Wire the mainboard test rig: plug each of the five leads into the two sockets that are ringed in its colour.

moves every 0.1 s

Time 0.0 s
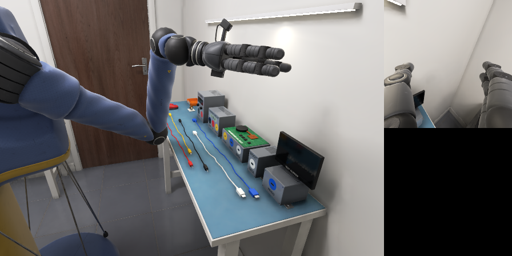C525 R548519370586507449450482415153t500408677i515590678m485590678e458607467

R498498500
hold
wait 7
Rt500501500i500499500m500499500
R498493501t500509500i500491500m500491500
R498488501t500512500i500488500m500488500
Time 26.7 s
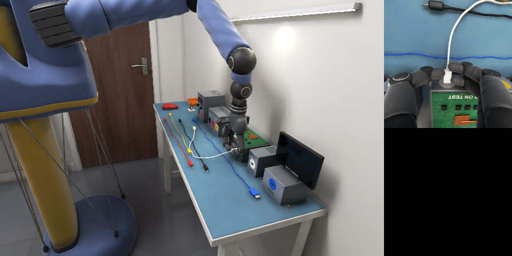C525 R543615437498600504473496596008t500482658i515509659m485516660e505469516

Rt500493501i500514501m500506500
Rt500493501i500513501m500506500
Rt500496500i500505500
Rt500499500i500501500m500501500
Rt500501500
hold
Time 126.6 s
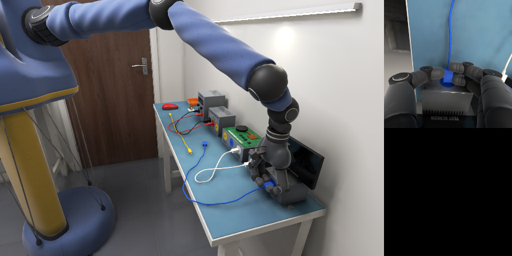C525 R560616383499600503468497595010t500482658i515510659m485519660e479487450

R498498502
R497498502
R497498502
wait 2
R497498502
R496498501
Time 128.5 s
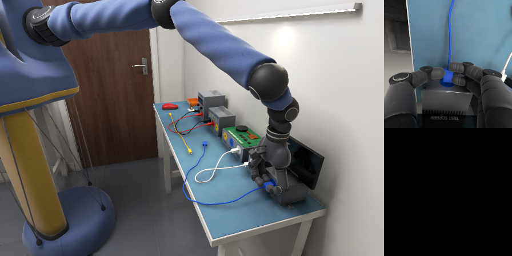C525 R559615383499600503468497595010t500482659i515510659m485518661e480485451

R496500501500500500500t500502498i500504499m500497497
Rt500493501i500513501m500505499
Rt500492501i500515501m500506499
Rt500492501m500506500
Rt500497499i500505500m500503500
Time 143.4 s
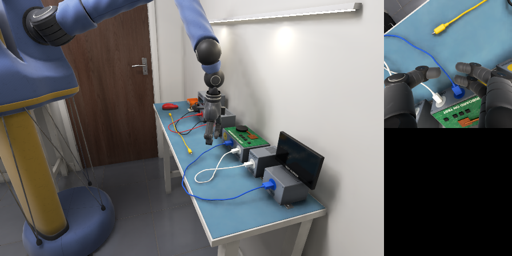C525 R521609451501600502535498594028t500474659i515524660m485524660e481448522

R470505501499529501500
R470506501500528501500
R471506501500528501500
R473507502500528501500
R474508502499528501500
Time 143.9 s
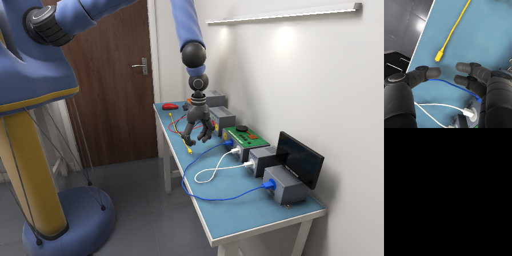C525 R506613452500600501577499564028t500474659i515524660m485524660e479443519

R478508502499526500500
R483508501499523500500
R489507500500518501500
R494505500500513501500
R497502500500507500500
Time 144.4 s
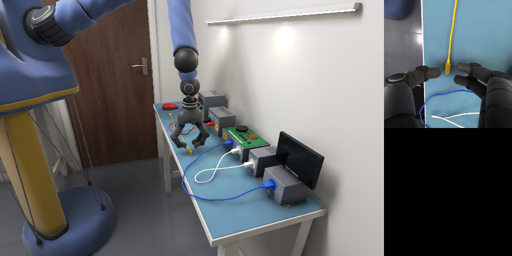C525 R499618452499600500595501530028t500474659i515524660m485524660e479441514

hold
hold
hold
R498505502500502500500t500501499i500499499m500499499
R497511504499503500500t500506497i500495498m500496498
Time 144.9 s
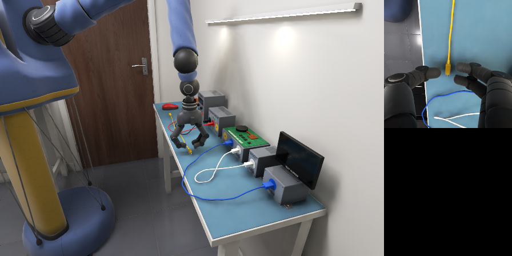C525 R498619453500600500596500527028t500474659i515524660m485524660e479442514

R498514503499503500500t500502499i500498499m500499499
R499512502500501500500t500506498i500495499m500495499
R498508500t500499501i500500501m500500501
R498504499t500502500i500498500m500498500
Rt500498502i500501501m500501501
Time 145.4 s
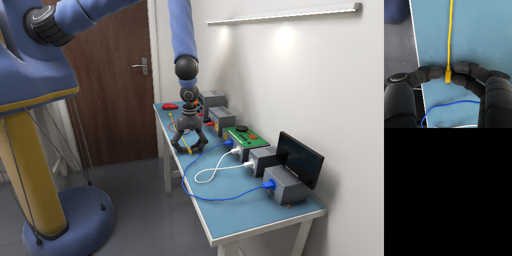C525 R498625453499600499597501525020t500478657i515520659m485520659e481446513

Ri500501501m500501501
hold
hold
Rt500505500i500496500m500496500
hold
Ri500495500m500496500
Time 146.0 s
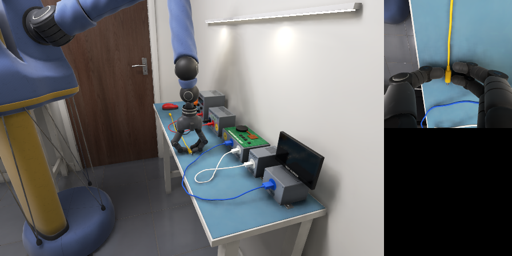C525 R498625453499600500597501525014t500482658i515518660m485518660e481446513

Rt500503500i500496500m500496500
Rt500503501i500496501m500496501
Rt500503500i500496500m500496500
Rt500498500i500495500m500501500
Rt500503497i500497498m500496498
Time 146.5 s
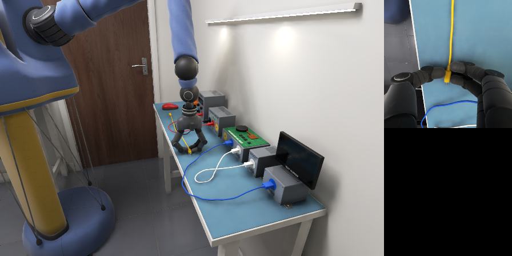C525 R498625453499600499597501525009t500483659i515513660m485515660e481446513

Rt500512493i500491495m500489495
Rt500520487i500485491m500483491
Rt500522486i500483490m500482490
Rm500481490
hold
Ri500483490
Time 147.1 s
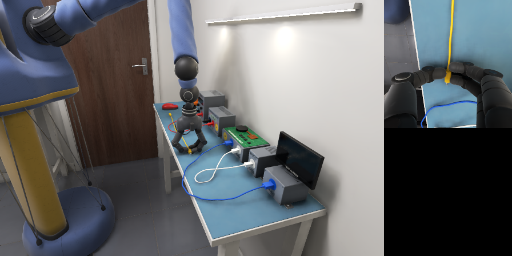C525 R498625453499600499597501525005t500485658i515511659m485514660e481446513

Rt500522485
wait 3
R499494500500496500500
R500489501499491500500
R502483502499485500500
R503479502499480501500
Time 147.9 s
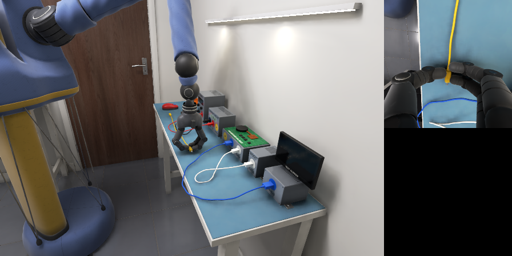C525 R499622454499600498593501537005t500486658i515511659m485514660e480444517

R507478503498477501500
R510479505498475500500
R514483506498473501500
R516488506498473501500
R519493508498474500500
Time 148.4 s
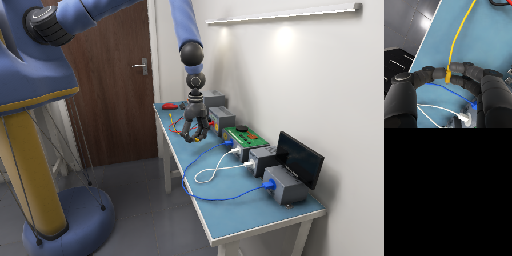C525 R505613456499600495567505574005t500486658i515511659m485514660e478444530

R519496508498474500500
R520498509498474501500
R519501509498474501500
R519503509498473500500
R519503509498473500500
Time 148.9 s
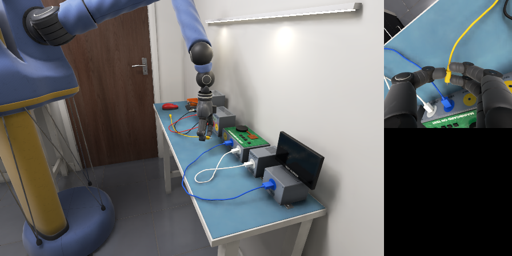C525 R516613461501600491525509597005t500486658i515511659m485514660e478451541

R520503509498474500500
R519504508498474500500
R518503508498476500500
R515501507499479500500
R512499505499483500500
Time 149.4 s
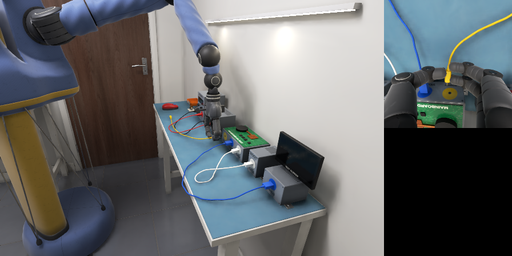C525 R527615465504599489480512597005t500486658i515511659m485514660e478460549

R507499503499488500500
R503499502500493499500
hold
R499498499
hold
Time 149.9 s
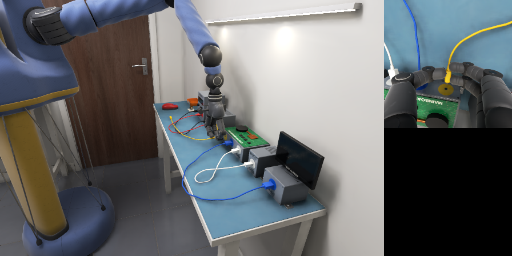C525 R529616466506599489469512594005t500486658i515511659m485514660e479462551

hold
R501498501498500501500
R503498501497500501500
R504498502497501501500
R503498502497501501500
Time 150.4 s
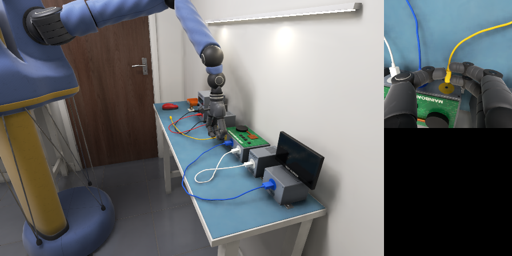C525 R530616466505599486469515594005t500486658i515511659m485514660e478463553

R503498502
R503498501
R503498500
R503498500
R503498501
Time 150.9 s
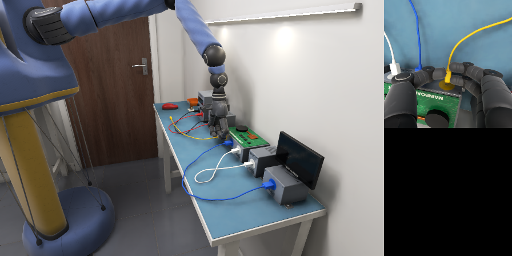C525 R533615467504599484469516594005t500486658i515511659m485514660e478464554

R503498502
R504498502
R505498502
R506499502
R506498503
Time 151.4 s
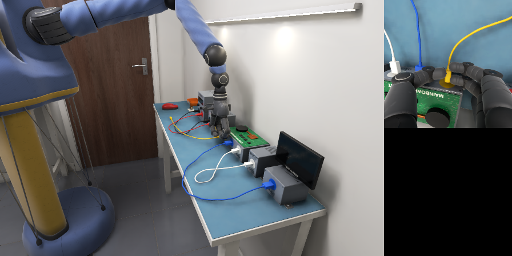C525 R534615467504599484469516594004t500486658i515511659m485514660e478464554

R506498503
R506498503
hold
hold
R504498502
R501498501
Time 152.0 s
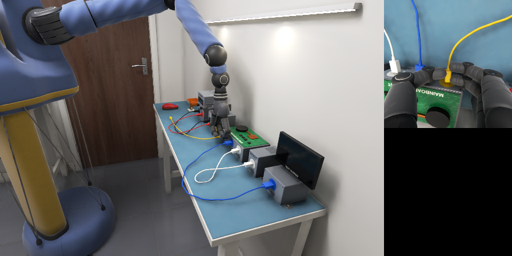C525 R534615467504599484469516594004t500486658i515511659m485514660e478464554

R499498500
R498498500
hold
hold
R497498500
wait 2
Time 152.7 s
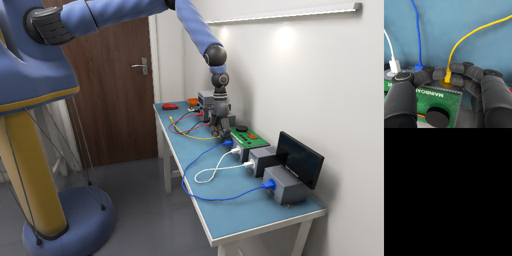C525 R534615467504599484469516594004t500486658i515511659m485514660e478464554

R498498500
hold
hold
hold
R499498500
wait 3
R498498500t500521485
R497498500t500514490i500490494m500487493
R497499500t500502497i500501499m500498498
Rt500494500i500509501m500505500
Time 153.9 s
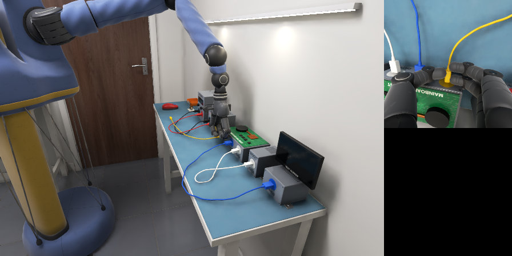C525 R534615468504599484469516594005t500485658i515511659m485514660e478464554

R497498499t500493501i500510501m500506500
Rt500493501i500509502m500506500
Rt500496501i500503501
Rt500499500m500501500
hold
Rt500501500
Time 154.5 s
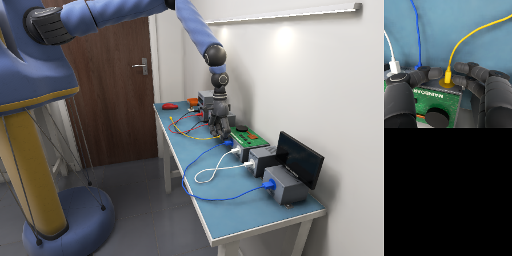C525 R534615467504599484469516594020t500478659i515520660m485521660e478464554

hold
hold
R496492500
R493486502
R486483507
R479485513500499500500
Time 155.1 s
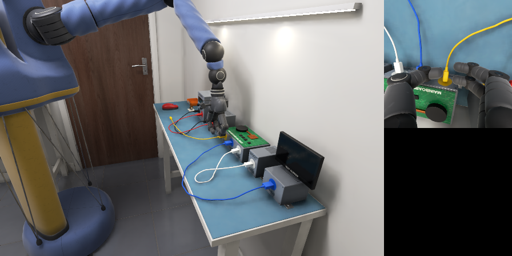C525 R530611469504599484469516594020t500478659i515520660m485520660e476460557

R472489525500491501500
R467493534501482502500
R464496541501476503500
R464499541501474503500
R464501543502474504500
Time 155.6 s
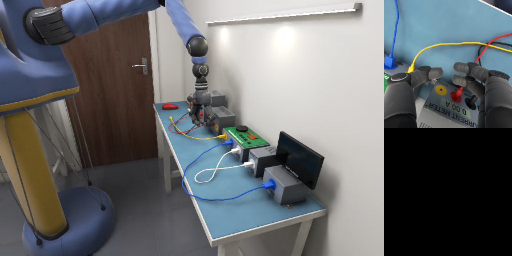C525 R513609489506599487437514576020t500478659i515520660m485520660e466458576

R464502543502474504500e479501532
R464502544502474503500
R465502543502474503500
R464503544502474503500
R465504544502474504500
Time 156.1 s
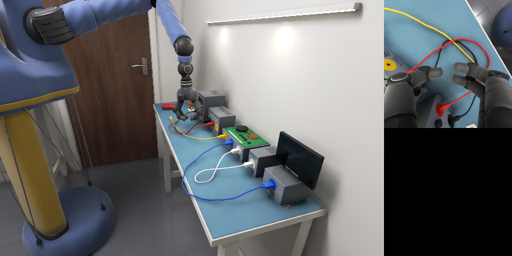C525 R495611512506600493408508539020t500478659i515520660m485520660e452459595

R465504543502474504500e474504529
R465504543502474503500e473503527
R465505543502473503500e472504526
R466506542502473504500
R470506538502474503500
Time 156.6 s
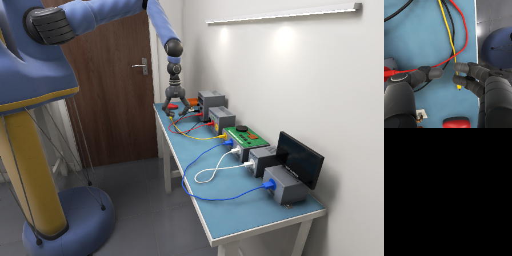C525 R478614535502600497400502491020t500478659i515520660m485520660e435460611

R474506532502477503500
R479507524502485502500
R486508516501493501500
R493505508
R497501503
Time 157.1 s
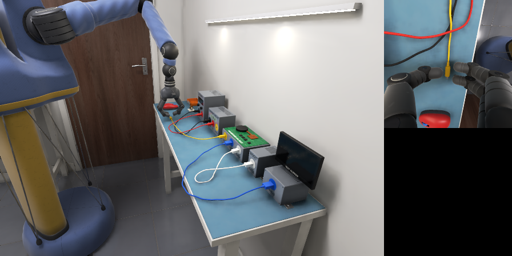C525 R471618545500600499404500472020t500478659i515520660m485520660e426464619

hold
hold
R498504502501500500500t500499500i500501500m500501500
R498511504
R498514503
R498513501e507512498
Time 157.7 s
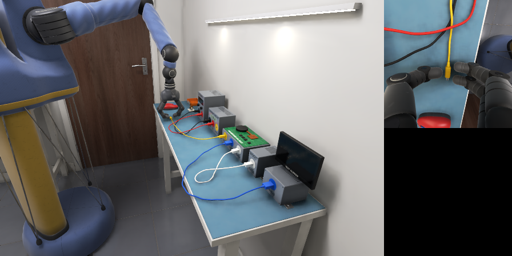C525 R470622546500600500404500472021t500477659i515521660m485521660e427467619

R498508500
R499503500
R499500500
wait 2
R499500500
Rt500499500
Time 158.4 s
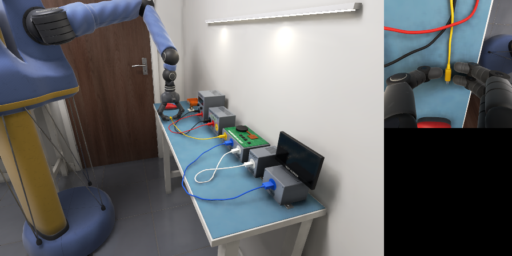C525 R470625546500600500404500472022t500477658i515521660m485521660e428469619

R498500499
Ri500501500
hold
R499500500
Rt500504501i500497501m500496501
Rt500505500i500496500
Rm500495500
Rt500504500i500495500m500495500
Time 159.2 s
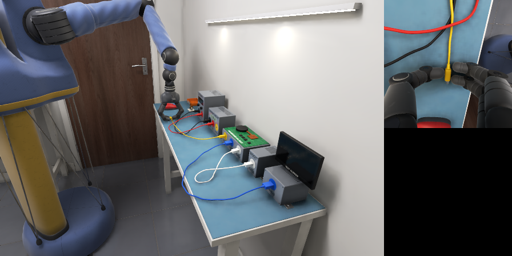C525 R470625546500600500404500472014t500482658i515518660m485517660e428469619

Ri500495500m500495500
Rt500503500m500495500
Rt500498500i500495500m500501500
Rt500502499i500498499m500498499
Rt500511493i500491495m500491495
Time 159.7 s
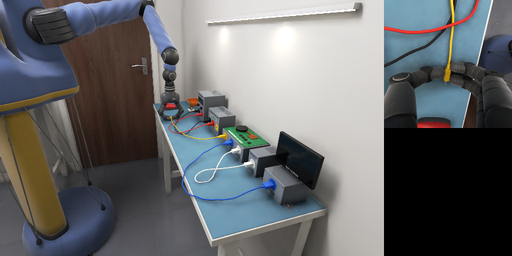C525 R470625546500600500404500472009t500483658i515513659m485514660e428469619

Rt500519488i500486492m500484491
Rt500520488i500484491m500483491
Rt500520488i500484491m500483491
Rt500521487i500484491m500481490
Rt500521486i500483491
hold
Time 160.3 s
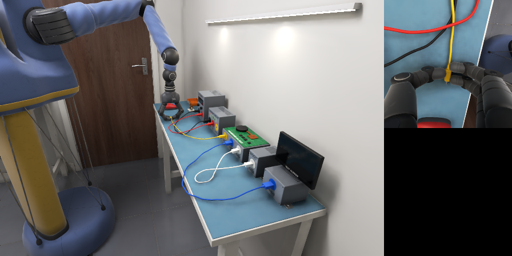C525 R470625546500600500404500472005t500485658i515512659m485514659e428469619

hold
hold
hold
hold
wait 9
R496492498
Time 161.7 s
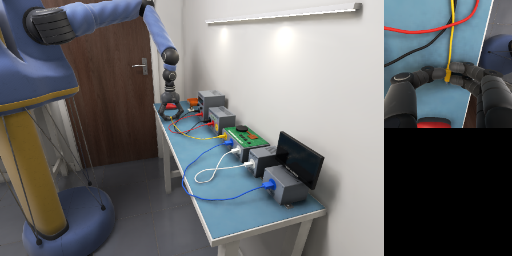C525 R470625546500600500404500472005t500485658i515511659m485514659e428469619

R493483495
R484478488
R475478480
R468483470500500501500
R466489463500500502500e521496484
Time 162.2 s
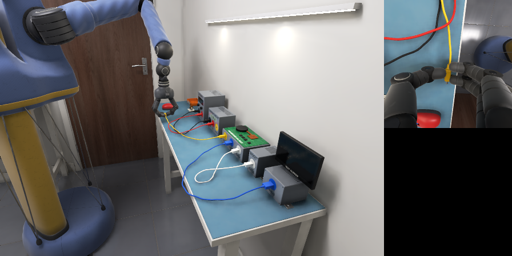C525 R461616538500600500404500472005t500485658i515511659m485514659e427463618

R468494458500500502500
R472496455500500502500
R477497452500502503500
R482497450501506504500e550507457
R490498448501514505500e554505447
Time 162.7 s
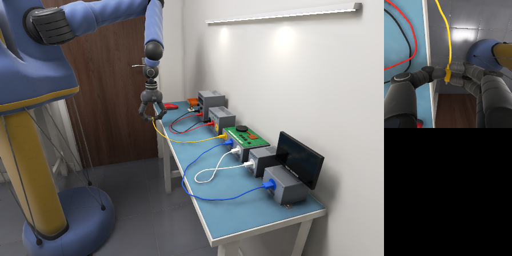C525 R447614515495600501403496476005t500485658i515511659m485514659e447465602

R500499447501522506500
R511499450502526507500
R522498454502527507500
R533497461501527507500
R540497469500527507500
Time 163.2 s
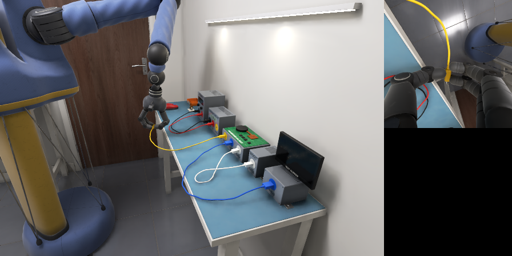C525 R455614490485599509403484520005t500485658i515511659m485514660e471465571

R544498478500527507500
R548498485500528506500e517492456
R551498491500528506500
R551498496500527506500
R551499501500527505500
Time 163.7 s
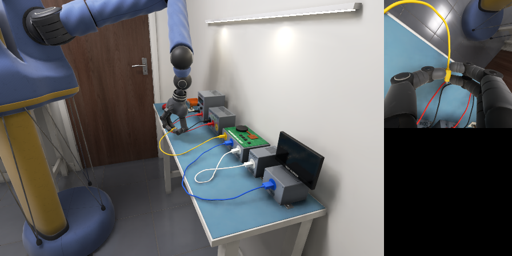C525 R481614483479596518427472563005t500485658i515511659m485514660e479460549

R551499504499527505500
R551499508499526505500
R548499510499525503500
R539500510500521496500
R530501510500516490500
